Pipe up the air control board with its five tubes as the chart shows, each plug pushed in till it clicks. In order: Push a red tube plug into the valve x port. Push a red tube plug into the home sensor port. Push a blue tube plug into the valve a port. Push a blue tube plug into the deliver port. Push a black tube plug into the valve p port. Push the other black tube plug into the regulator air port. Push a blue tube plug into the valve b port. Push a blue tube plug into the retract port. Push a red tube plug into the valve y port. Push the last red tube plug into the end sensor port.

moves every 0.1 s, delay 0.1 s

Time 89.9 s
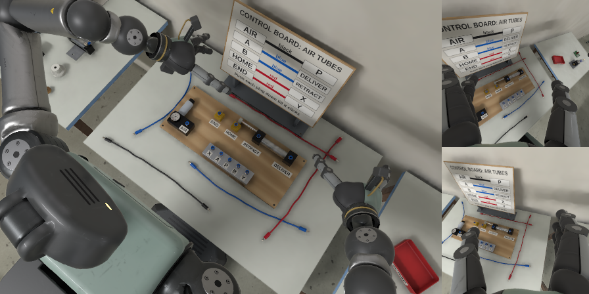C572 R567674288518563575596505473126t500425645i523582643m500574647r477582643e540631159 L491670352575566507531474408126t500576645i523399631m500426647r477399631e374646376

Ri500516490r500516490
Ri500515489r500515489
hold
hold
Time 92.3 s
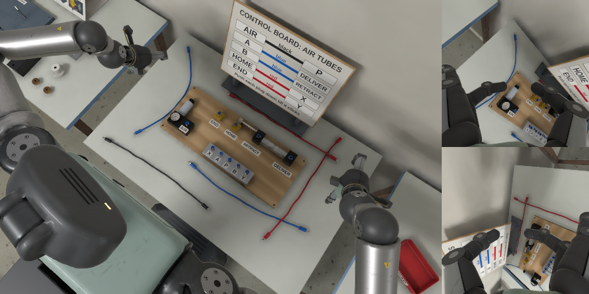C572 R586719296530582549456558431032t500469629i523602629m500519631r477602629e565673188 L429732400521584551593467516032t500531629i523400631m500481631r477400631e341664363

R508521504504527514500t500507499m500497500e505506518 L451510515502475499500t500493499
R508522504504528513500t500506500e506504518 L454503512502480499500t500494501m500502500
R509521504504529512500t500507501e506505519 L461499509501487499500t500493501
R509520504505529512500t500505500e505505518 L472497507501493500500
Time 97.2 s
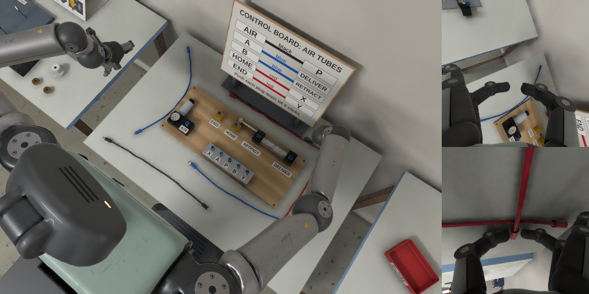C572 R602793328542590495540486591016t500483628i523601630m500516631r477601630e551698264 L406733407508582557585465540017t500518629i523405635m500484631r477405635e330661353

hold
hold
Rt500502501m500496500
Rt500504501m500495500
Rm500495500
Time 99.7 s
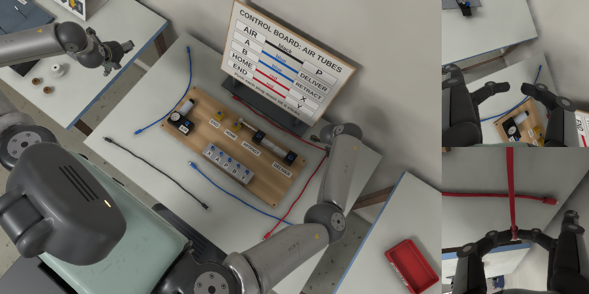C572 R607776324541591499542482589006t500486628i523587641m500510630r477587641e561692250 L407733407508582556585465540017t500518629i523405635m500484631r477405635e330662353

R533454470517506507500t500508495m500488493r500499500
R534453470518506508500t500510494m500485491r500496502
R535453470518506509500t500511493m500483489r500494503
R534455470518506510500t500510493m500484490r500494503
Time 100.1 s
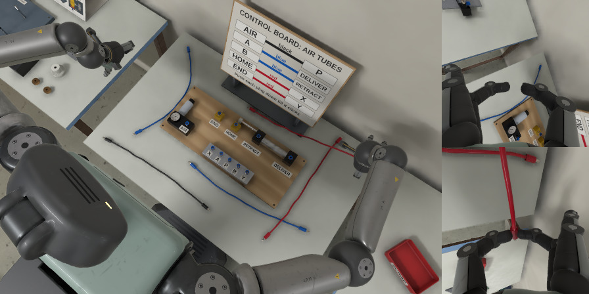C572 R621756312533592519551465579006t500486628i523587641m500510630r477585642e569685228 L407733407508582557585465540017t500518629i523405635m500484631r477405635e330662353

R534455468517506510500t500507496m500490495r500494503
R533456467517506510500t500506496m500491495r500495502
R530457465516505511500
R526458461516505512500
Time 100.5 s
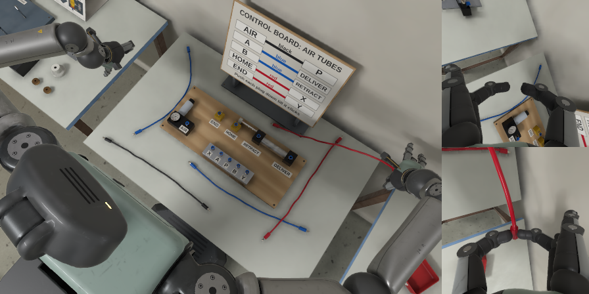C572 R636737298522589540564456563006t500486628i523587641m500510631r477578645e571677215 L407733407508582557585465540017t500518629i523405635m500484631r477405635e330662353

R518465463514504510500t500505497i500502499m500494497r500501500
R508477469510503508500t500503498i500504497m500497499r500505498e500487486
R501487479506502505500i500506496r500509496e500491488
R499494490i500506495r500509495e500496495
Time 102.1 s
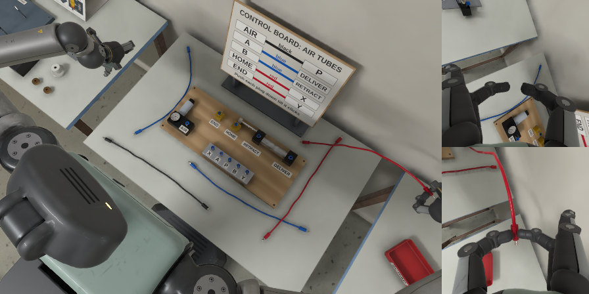C572 R643723283512582556574455550006t500487628i523584643m500511632r477581644e571671207 L407733407508582557585465540017t500518629i523405635m500484631r477405635e330662353

R495498496
R490498492
R483497486499501501500e494495473
R475496480498502501500e492489462
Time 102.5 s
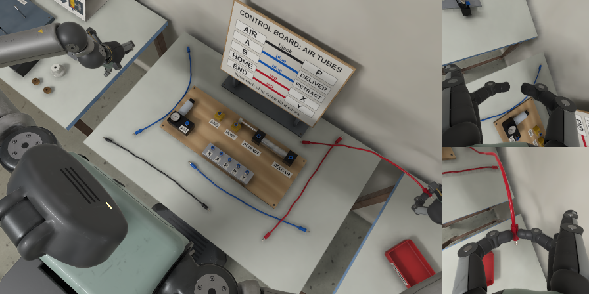C572 R640723281512582555574455550006t500487628i523587641m500511632r477579645e570671200 L407733407508582557585465540017t500518629i523405635m500484631r477405635e330662353

R465496473496504503500e487487456
R457499467495506505500
R454502465493508505500t500508495i500502499m500487492r500499500
R451506465492508505500t500509495m500485491
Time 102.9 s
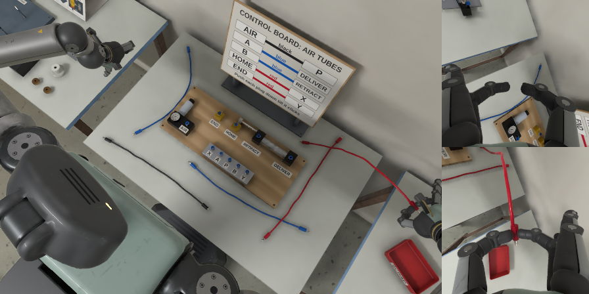C572 R625723269512586549580462547006t500487628i523587641m500511632r477579645e562663180 L407733407508582557585465540017t500518629i523405635m500484631r477405635e330661353

R450511467492508505500t500511494m500482489r500499500
R450515467492509505500t500512493m500480487
R451519468492509505500t500513491m500478484
R452521469492509505500t500514490m500476482
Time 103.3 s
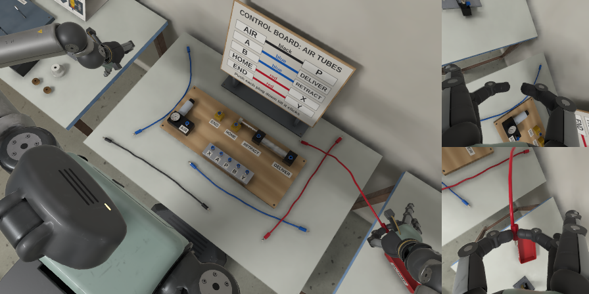C572 R603728254512593536588474540005t500487629i523589640m500511632r477578645e553650166 L407733407508582557585465540017t500518629i523405635m500484631r477405635e330662354

R453524470492509504500t500515490m500475482
R453527470491510503500
R455531472491510503500
R458535474492509503500
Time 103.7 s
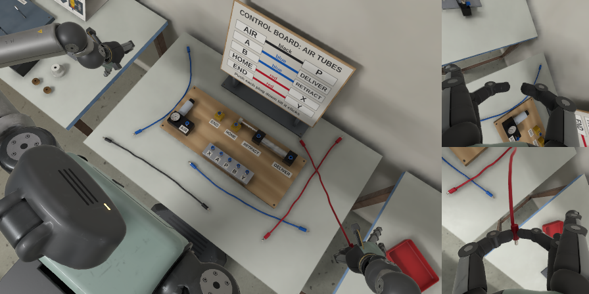C572 R583740241511597522594483529005t500488629i523589640m500511633r477578645e547643161 L407733407508582557585465540017t500518629i523405635m500484631r477405635e330662354

R462539476492509503500t500514491m500477483r500499500
R464544477491510503500t500510494i500499501m500482487r500498501
R469548480492510502500t500507496m500486490r500498501
R473551483493508501500
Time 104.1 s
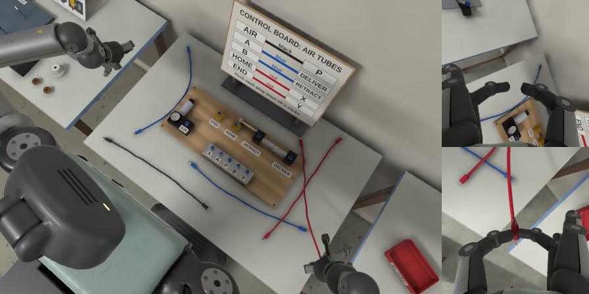C572 R566758231509599508598490516005t500488629i523589640m500511633r477577645e550647164 L407733407508582557585465540017t500518629i523405635m500484631r477405635e330662354

R476553485495506500500m500485489r500501500
R478551486497503500500t500509494i500502499m500483488
R483544488t500511493m500481486
R489535491t500512492m500479485
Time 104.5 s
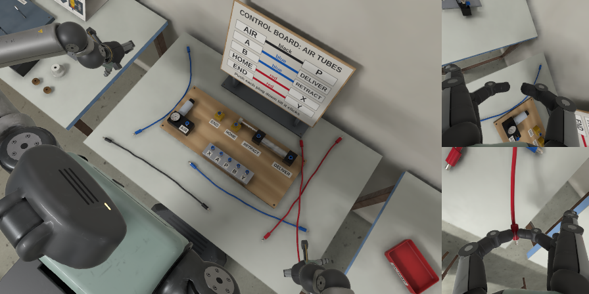C572 R556782224508600501599492509005t500487629i523588641m500511632r477578645e556658169 L407733407508582557585465540017t500518629i523405635m500484631r477405635e330662354

R494525494t500514490m500477482
R497518497t500513491m500478483
R498512498t500510494i500499500m500483489r500498500
R499507498t500507495m500486491
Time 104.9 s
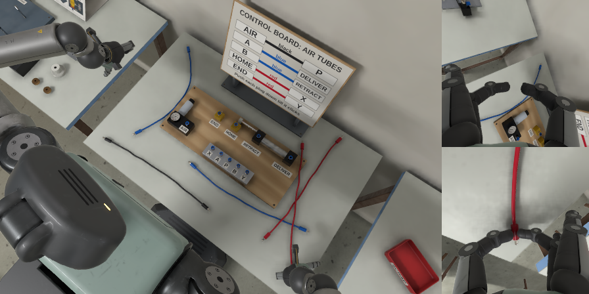C572 R554791223509600501599491510005t500488629i523588640m500511632r477578645e557663171 L407733407508582557585465540017t500518629i523405635m500484631r477405635e330662354

R499505499t500508495i500499501m500485490r500499500
R499505499t500510494i500496502m500483489r500501500
Rt500511493m500481488
R499504499t500512493i500498501m500479487r500501500
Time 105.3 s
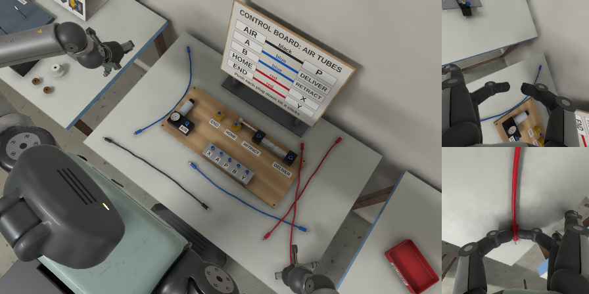C572 R554792222509600501599491509006t500487628i523583643m500511631r477577646e557663171 L407733407508582557585465540017t500518629i523405635m500484631r477405635e330662354

Rt500514492i500498501m500477485
Rt500515491i500497501m500475483
R500500499500500500500i500498501
Ri500498501
Rt500515490i500497501
hold
R500500499
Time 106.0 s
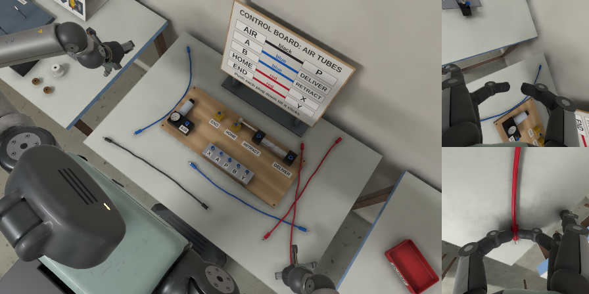C572 R554792222509600501599491509006t500487629i523579645m500511632r477577645e557663171 L407733407508582557585465540017t500518629i523405635m500484631r477405635e330662354

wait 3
Rt500514490m500476483
Rt500507496m500487493
Rt500499500m500499500
Rm500501500
Rt500499500
R499500499t500499500m500502500
Rt500498500m500503500
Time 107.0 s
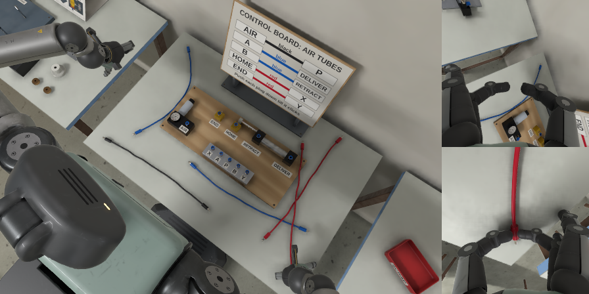C572 R554792222509600501599491509007t500487629i523579645m500511631r477577645e557663171 L407733407508582557585465540017t500518629i523405635m500484631r477405635e330662354

Rt500494500i500503499m500507500r500503499
Rt500495500i500510495m500507500r500514493
Ri500515491m500504500r500516491
Rt500499500i500519487m500501500r500514492
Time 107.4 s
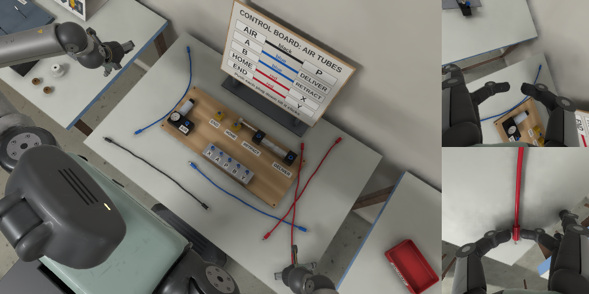C572 R554792222509600501599491510017t500482629i523584642m500517631r477585642e557663171 L407733407508582557585465540017t500518629i523405635m500484631r477405635e330662354

Ri500513491r500509493
Ri500509493r500508494
Ri500505496
hold
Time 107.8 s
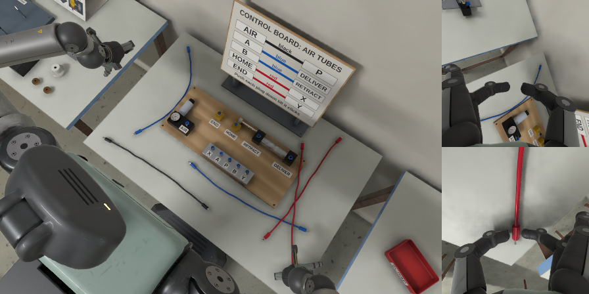C572 R554792222509600501599491509018t500482629i523600631m500517631r477596635e557663171 L407733407508582557585465540017t500518629i523405635m500484631r477405635e330662354

Rr500504496
Rr500504496
hold
R499500500
hold
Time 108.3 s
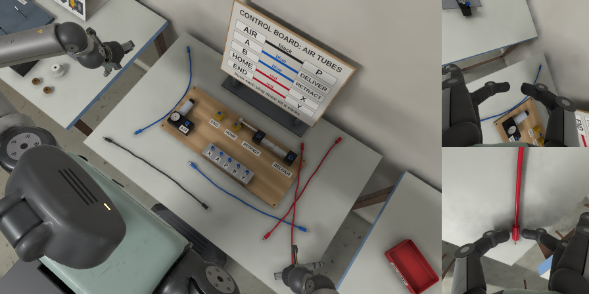C572 R554792222509600501599491509018t500482629i523603629m500517631r477598633e557663171 L407733407508582557585465540017t500518629i523405635m500484631r477405635e330662354

hold
R499498500
R499495500
R499490500
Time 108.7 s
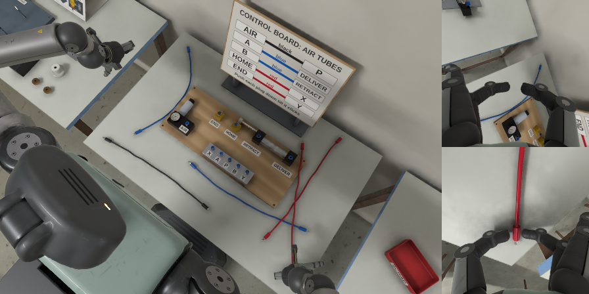C572 R554791222509600501599491510018t500482629i523603629m500517631r477598633e557663171 L407733407508582557585465540017t500518629i523405635m500484631r477405635e330662354

R498480501499497500500
R497473503498493501500
R496476507496484502500
R496482510495475502500
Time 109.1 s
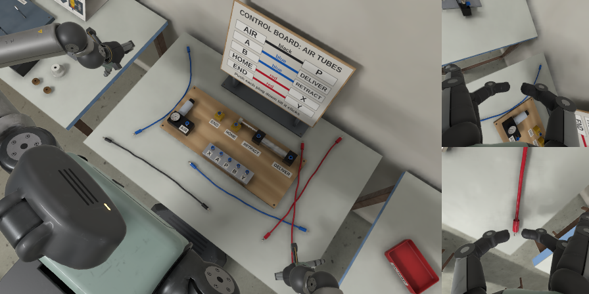C572 R553782224508600499597493522018t500482629i523603629m500517631r477598633e556659170 L407733407508582557585465540017t500518629i523405635m500484631r477405635e330662354

R496488512494471502500
R497491513494470503500
R496492513494470504500
R496492512494470504500
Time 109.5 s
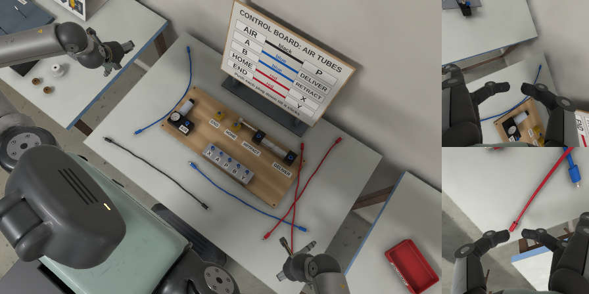C572 R551777230505600494578500563018t500482629i523603629m500517631r477598633e559665173 L407733407508582557585465540017t500518629i523405635m500484631r477405635e330662354

R496493512494470504500
R496493513494470504500
R496492512495471505500
R496491511495472505500
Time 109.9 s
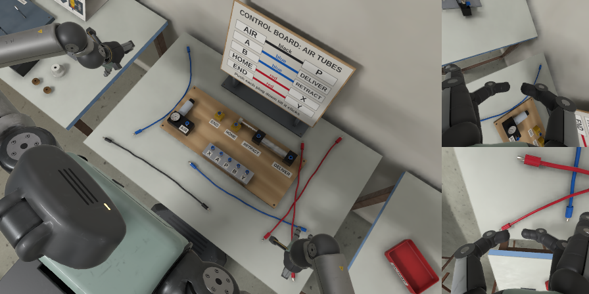C572 R550774235503599487542510590018t500482629i523603629m500517631r477598633e562672180 L407733407508582557585465540017t500518629i523405635m500484631r477405635e330662354

R496491507496476504500
R496491504497481504500e506500513
R496492503497483504500e509490514
R498490502497481504500e509486514
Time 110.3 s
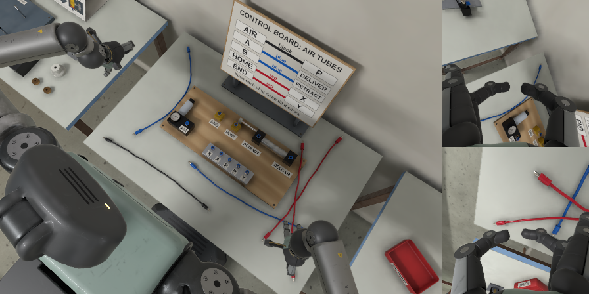C572 R548770238501599483510517598018t500482629i523603629m500517631r477598633e564673186 L407733407508582557585465540017t500518629i523405635m500484631r477405635e330662353

R498488499497477506500e507484512
R498489496497475507500e505485510
R499492492496473507500e504488506
R501497488496471508500e502492504
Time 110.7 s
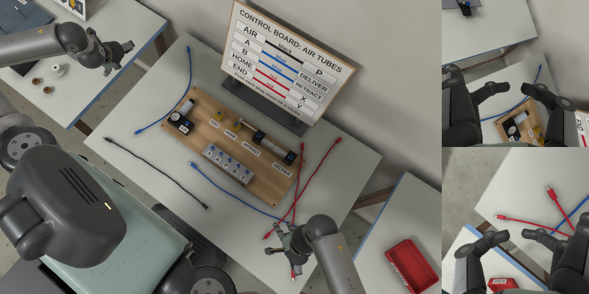C572 R548766237499598478472521594018t500482629i523603629m500517631r477598633e567667189 L407733407508582557585465540017t500518629i523405635m500484631r477405635e330662353

R503504488497471509500
R504510490497472509500
R504512491497471509500
R504512492497470510500
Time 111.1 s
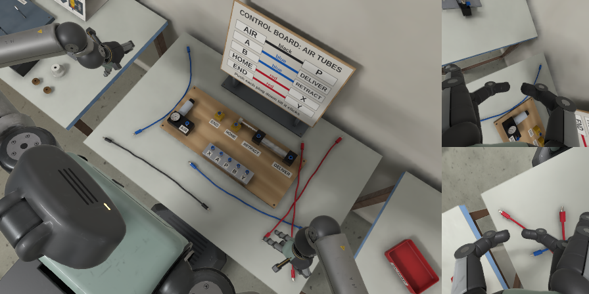C572 R549770232496596472432518571018t500482629i523603629m500517631r477598633e567667190 L407733407508582557585465540017t500518629i523405635m500484631r477405635e330662353

R504512493497471511500
R504512493498472511500
R504513493498472511500
R504513492498472511500
